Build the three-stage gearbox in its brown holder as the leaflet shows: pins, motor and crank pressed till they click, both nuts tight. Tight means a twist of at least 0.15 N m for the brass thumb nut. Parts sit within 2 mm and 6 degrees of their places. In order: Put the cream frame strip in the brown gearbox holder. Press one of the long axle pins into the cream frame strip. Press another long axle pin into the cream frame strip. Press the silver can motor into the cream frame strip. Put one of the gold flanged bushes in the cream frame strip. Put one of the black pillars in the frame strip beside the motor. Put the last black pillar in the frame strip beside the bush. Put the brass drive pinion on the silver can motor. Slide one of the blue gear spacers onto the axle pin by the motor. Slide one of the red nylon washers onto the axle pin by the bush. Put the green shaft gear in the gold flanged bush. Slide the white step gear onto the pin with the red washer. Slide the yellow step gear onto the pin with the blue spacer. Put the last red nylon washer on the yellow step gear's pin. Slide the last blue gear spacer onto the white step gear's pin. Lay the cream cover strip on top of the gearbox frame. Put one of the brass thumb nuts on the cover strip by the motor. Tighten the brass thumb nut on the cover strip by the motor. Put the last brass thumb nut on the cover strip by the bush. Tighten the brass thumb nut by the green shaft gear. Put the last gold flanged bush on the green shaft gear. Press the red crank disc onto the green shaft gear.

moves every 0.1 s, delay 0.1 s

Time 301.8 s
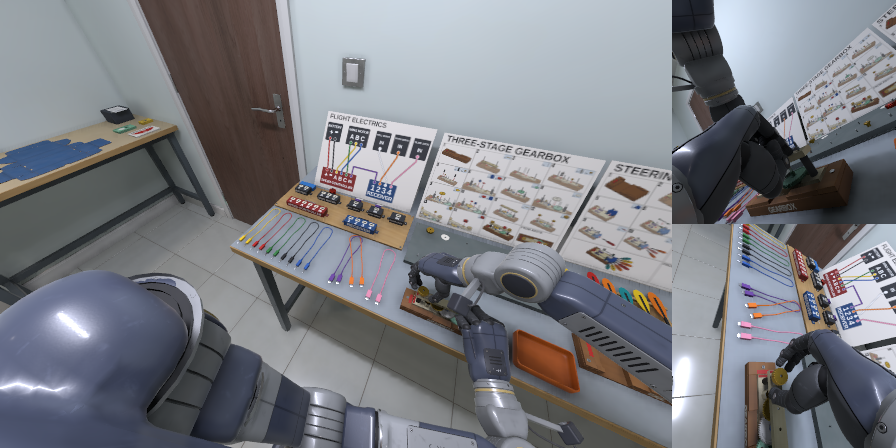C546 R553626317502600499433502574030t515524625i524569625m506569625r490540562l478540556e623577242 L577629303510554584495584447000t521456580i517452625m506457574r490460566l478462560e492631257

R498499500500455501500m501500500
R498500500500451501500r500500502l501500502e485509530 Li502511495
R498500500500448501500r500500502
R498499500500449500500r500500502l501500501e478497539 Li502512495
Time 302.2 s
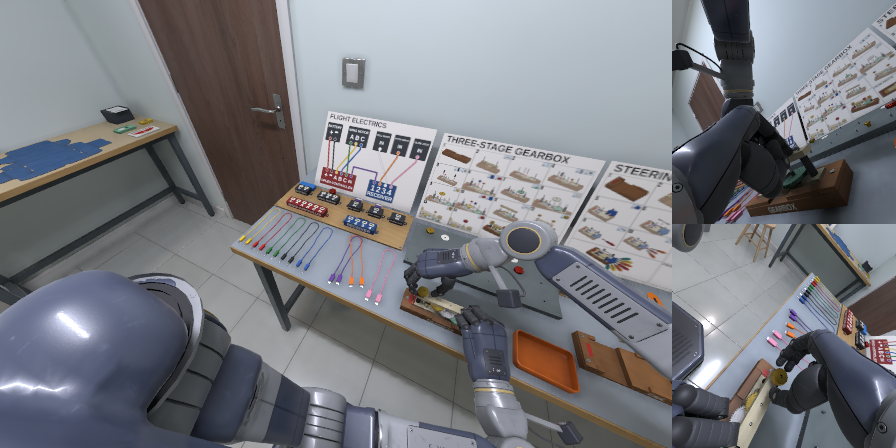C546 R553626317501600500401501513030t515524625i524569625m507569625r490540564l478540558e617580253 L577629303510554584495584447000t521456580i517452624m506457574r490460566l478462560e492631257

R498499500500454500500r500500502
R499499500500461500500l500499501e478491532
R499500500500471500500
R499501500500480499500
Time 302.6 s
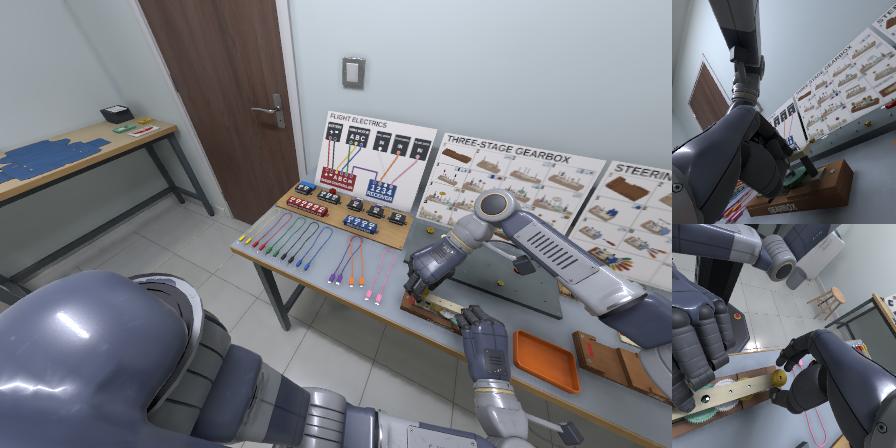C546 R553626316499600500413500451030t515524625i524569625m507569625r490540566l479539560e608578266 L577629303510554584495584447000t521456580i517452624m506457574r490460566l478462560e492631256

R500500499500489499500
hold
R499500500
hold
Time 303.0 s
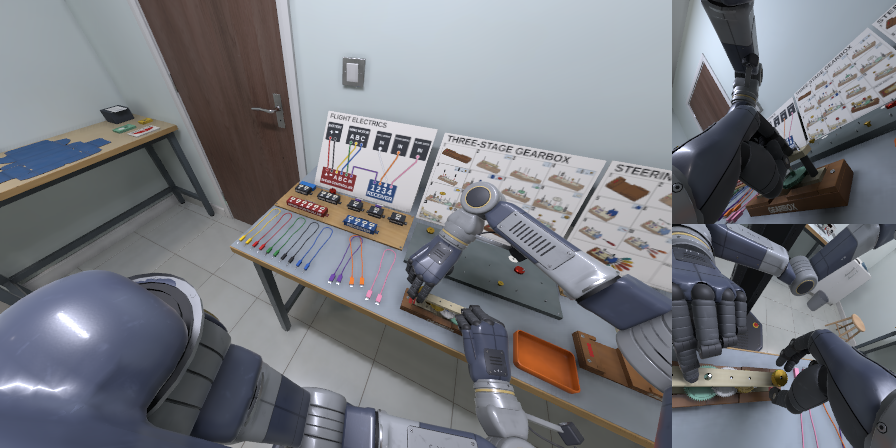C546 R553626316500600500420500440030t515524625i524569625m507569625r490540566l478539560e606577269 L577629303510554584495584447000t521456580i517452624m506457574r490460566l478462560e492631257

hold
hold
hold
R499500500
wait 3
Re497512500
Re494520500
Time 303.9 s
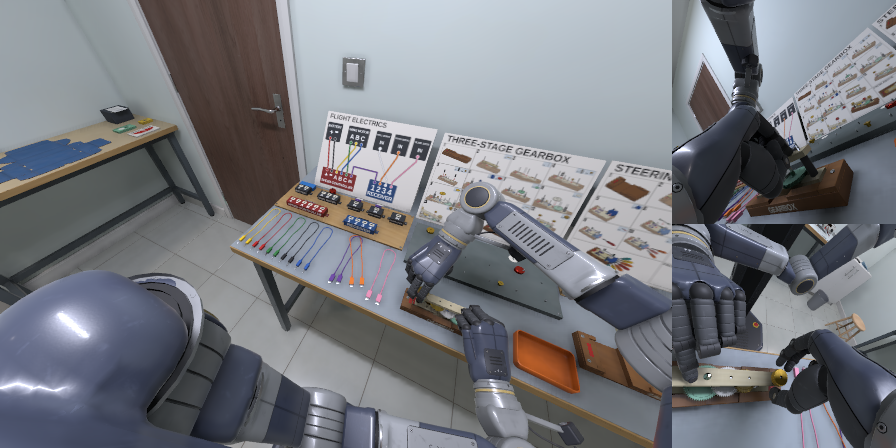C546 R553626316500600500420500440030t515524625i524569625m507569625r490540566l478539560e605579269 L577629303510554584495584447000t521456580i517452624m506457574r490460566l478462560e492631257

Re493521500
Li502512495
hold
R499500500
